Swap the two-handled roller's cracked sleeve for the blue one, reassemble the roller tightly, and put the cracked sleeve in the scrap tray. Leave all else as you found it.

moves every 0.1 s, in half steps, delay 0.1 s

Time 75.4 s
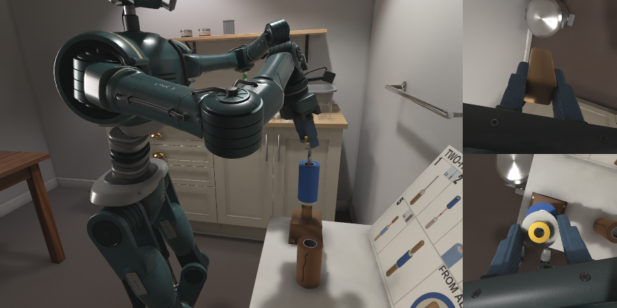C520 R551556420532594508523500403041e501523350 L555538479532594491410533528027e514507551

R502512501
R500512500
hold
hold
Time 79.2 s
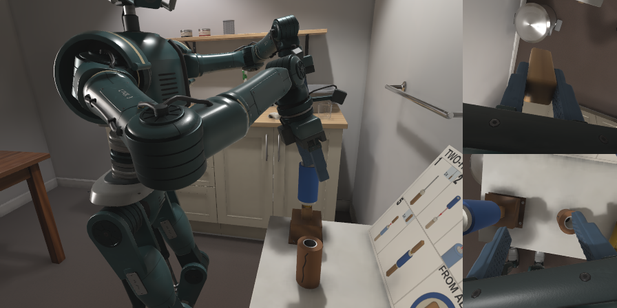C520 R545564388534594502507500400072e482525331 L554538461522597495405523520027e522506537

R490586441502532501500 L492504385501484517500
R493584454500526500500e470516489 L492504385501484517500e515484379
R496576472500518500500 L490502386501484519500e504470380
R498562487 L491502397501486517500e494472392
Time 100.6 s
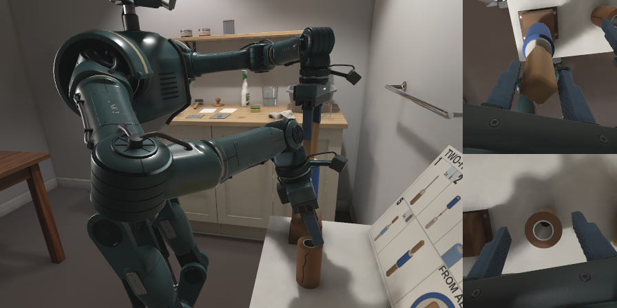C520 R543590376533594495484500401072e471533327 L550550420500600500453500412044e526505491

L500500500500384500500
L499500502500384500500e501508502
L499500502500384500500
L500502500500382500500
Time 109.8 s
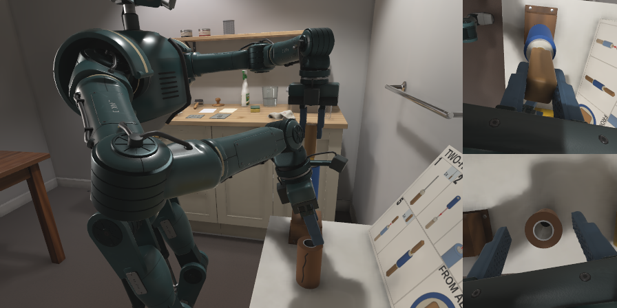C520 R543590376533594495484500401072e471532327 L550551421501600501588500453027e526505491

L498500499497614503500
L498500499499614504500
L498500499499616502500
L498500499499612502500
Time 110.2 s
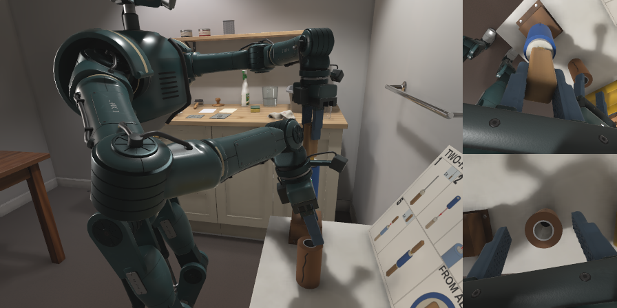C520 R543590376533594495484500401072e471532327 L550551421501600500526500403027e526505491

L500500500499596502500
L500500500499578502500
L498500499499568502500
L498500499499566502500
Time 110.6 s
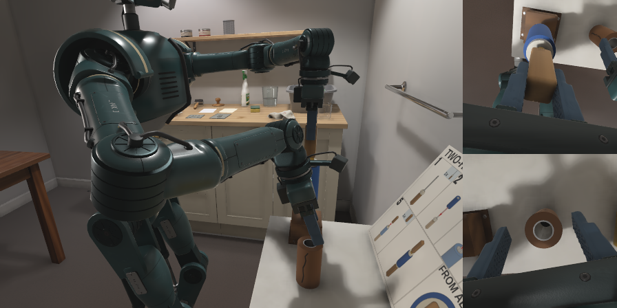C520 R543590376533594495484500401072e471532327 L550551421501600500458500409027e526505491

L498500499499568502500
L498500499499564502500
L498500499499544502500
hold
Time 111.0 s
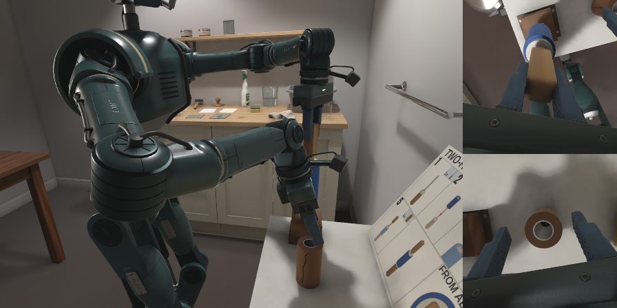C520 R543590376533594495484500401072e471532327 L550551421500600500428500431027e526505491

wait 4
L498502499
hold
hold
L498502499500522500500
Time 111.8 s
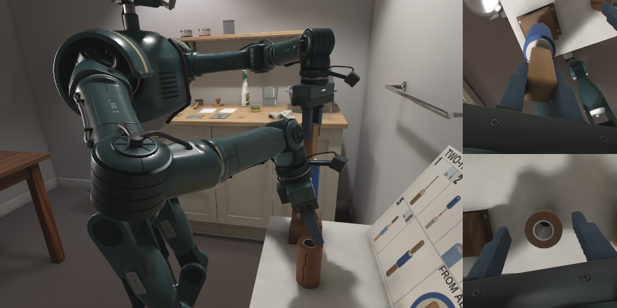C520 R543590376533594495484500401072e471532327 L550551421500600500427500432027e526505491

L498502499500534500500
L499502498499530502500
hold
hold
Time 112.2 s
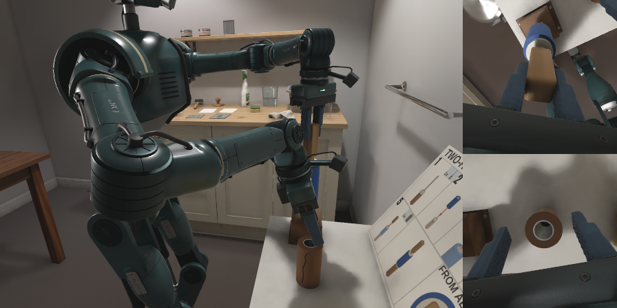C520 R543590376533594495484500401072e471533327 L550551421500600500419500441028e526505491

hold
R500512500 L498502499498510499528
R500526500
R500540500
R500546500 L502498501
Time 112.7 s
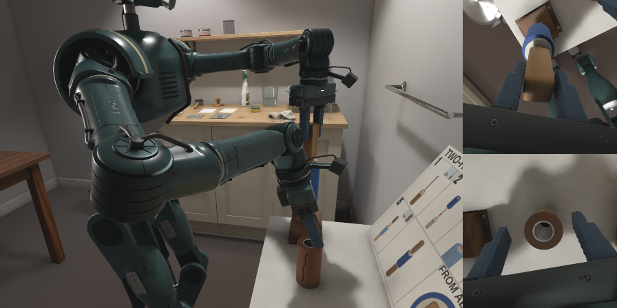C520 R543594376533594495484500401072e471534327 L550551420500600500417500444042e526505491

R500550500 L502484501
R500548500 L502468501
R500538500 L500452500
R500526500 L500444500
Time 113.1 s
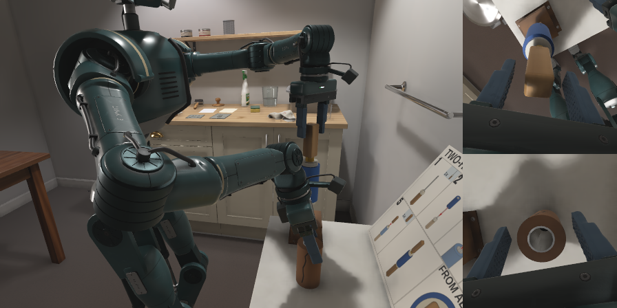C520 R543604376533594495484500401072e471538329 L550547420500600499416500445056e526502491

R500514500 L500450500
L500464500
L500482500
L500494500
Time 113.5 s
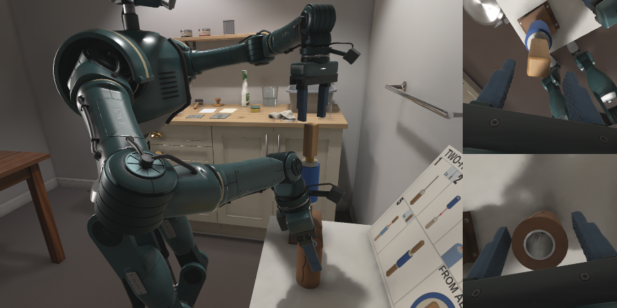C520 R543606376533594495484500401072e471539329 L550538420500600499416500445056e525498490

hold
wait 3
L502500501
hold
L502500501
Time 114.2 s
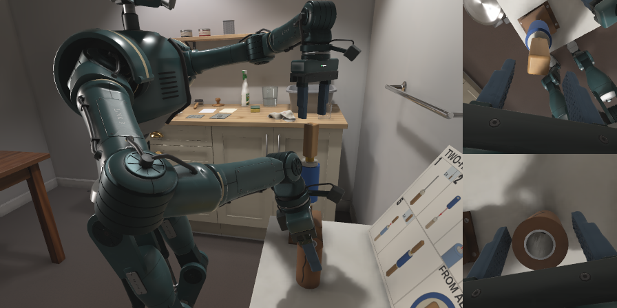C520 R543606376533594495484500401072e471539329 L550537420500600499416500445056e525498490

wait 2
R500500500500500500472 L501498517499496498500
L504494537496492493500
L507488562491486487500
R499498502 L508484579487482481500e507510611
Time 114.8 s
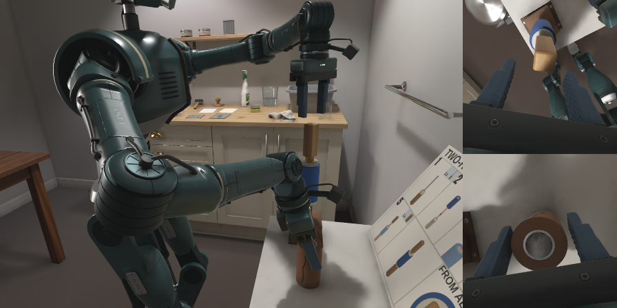C520 R543606376533594495484500401054e471539329 L551537425504600498418502442056e527498499

R500484500 L509480597483478478500
R500466500 L511478603484476476500
R501440498 L511476597485476479500
R497426495 L507482583489480482500
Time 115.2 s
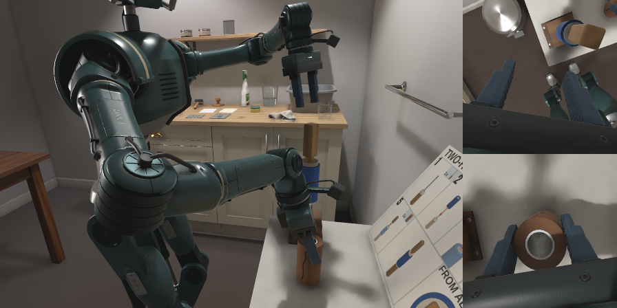C520 R543602376533594495484500401048e470537328 L553532445521597488430507429056e525499525

R495432469500508500500 L505488562491486487500
R489454440500516500500 L505492541494490492500
R482478413500524500500 L503496520
R478494399500526500500 L500498506
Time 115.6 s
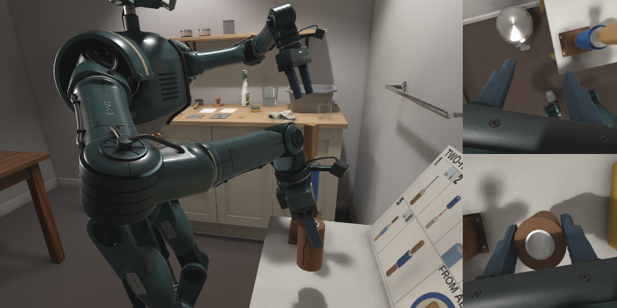C520 R541590368533594493477500403048e464531323 L554530457531594484438508422056e522500536

R476502393500528500500
R476502393500528500500 L500500500501500498500
R476500393499530502500
R476502397499528502500 L500500500500500500500
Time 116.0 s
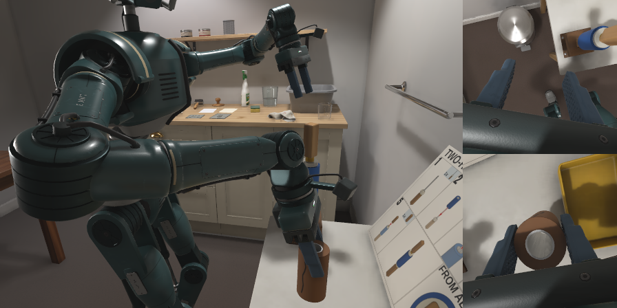C520 R536590346530594486458501409048e452525318 L554530457531594485438508422056e522500536

R481502409498524499500
R482504426498520499500
R489508453500514500500
R494514477
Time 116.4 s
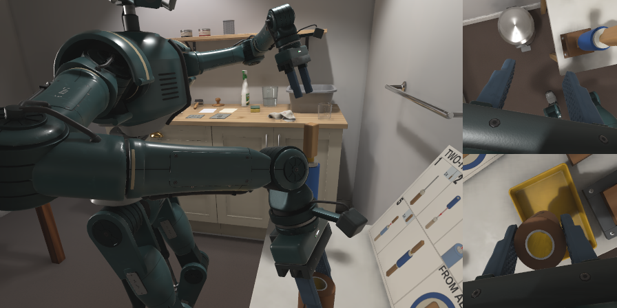C520 R532591329528594481444500417048e447522317 L554530457531594485438508422056e522500536

R498512493
hold
hold
R499498502
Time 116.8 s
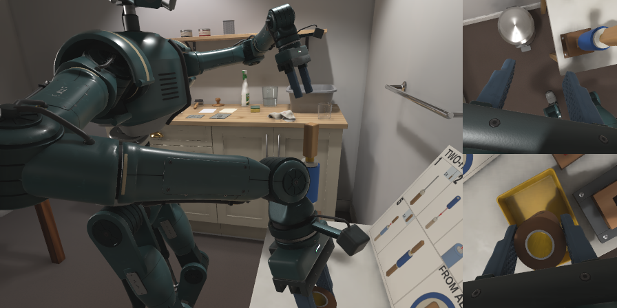C520 R531593326527594481442500418048e446522317 L554530457531594485438508422056e522500536

hold
hold
R501512502e508496500
R503528503e514502502
R504540501e513512504
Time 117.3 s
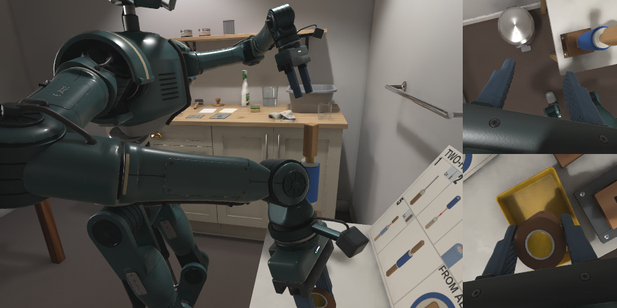C520 R531595326527594481442500418048e447521317 L554530457531594485438508422056e522500536

R500544500e509518505
R498538499
R499528502
R499520502
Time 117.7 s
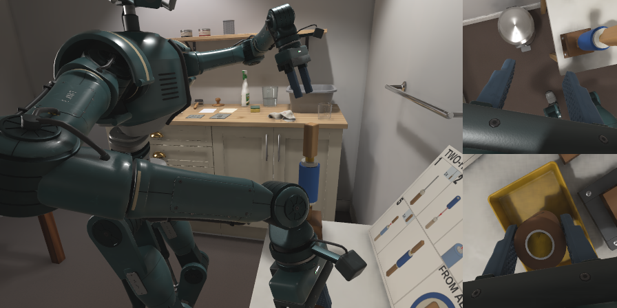C520 R532603326527594481442500418048e449524317 L554530457531594485438508422056e522500536

R500514500500500500526
hold
R500504500
hold
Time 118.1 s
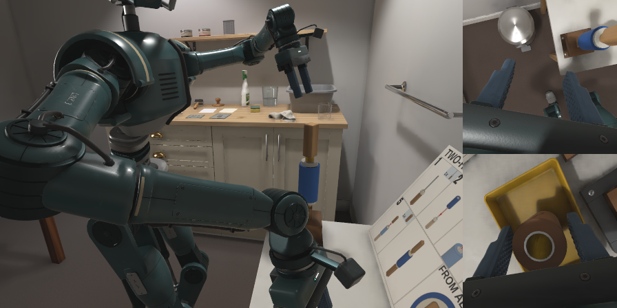C520 R532606327527594481442500418071e450526318 L554530457531594485438508422056e522500536

hold
hold
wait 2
R500484500
R500466500
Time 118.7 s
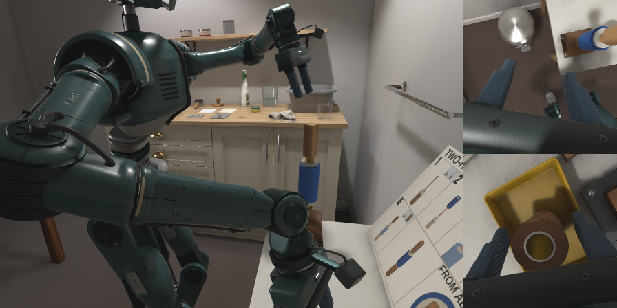C520 R532606327527594481442500418074e450526318 L554530457531594485438508422056e522500536

R498442499
R496426501
R487412509
R476406518
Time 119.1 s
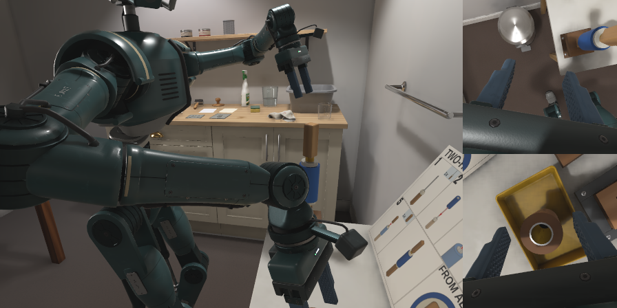C520 R531590327527594481442500418074e446520316 L554530457531594485438508422056e522500536

R467416521
R467432521
R476452516
R484470512
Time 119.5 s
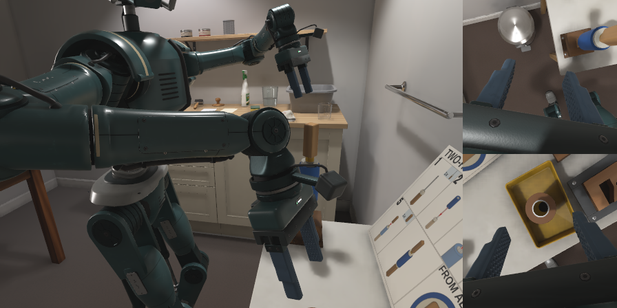C520 R525576331528594481442500418074e441515315 L554530457531594485438508422056e522500536

R492486506
hold
hold
hold
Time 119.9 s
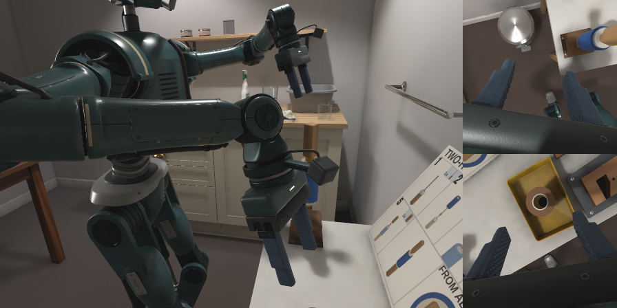C520 R523573332527594481442500418074e439514315 L554530457531594485438508422056e522500536

R500500500
hold
hold
hold
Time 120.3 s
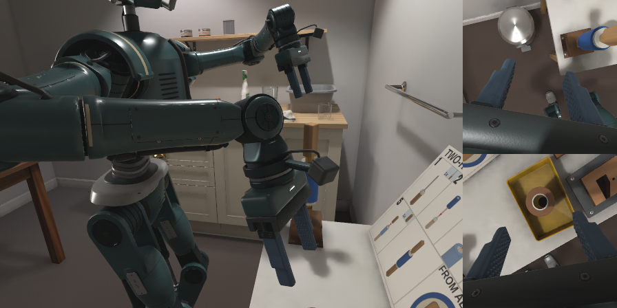C520 R523573332527594481442500418074e439514315 L554530457531594485438508422056e522500536

hold
hold
hold
hold
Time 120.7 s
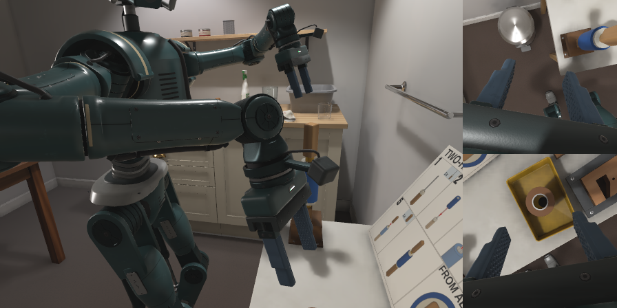C520 R523573332527594481442500418074e439514315 L554530457531594485438508422056e522500536

done
